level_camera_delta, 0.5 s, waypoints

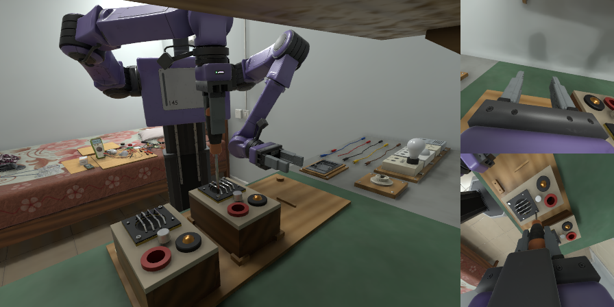R -36 101 488, 0 100 0, 35 0 -94, 30. L 161 236 596, 63 6 -77, -77 0 -63, 54. Camera 1184, -1 32 95, 100 4 0

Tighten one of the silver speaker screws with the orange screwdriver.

R501500503499364500471 L500500500
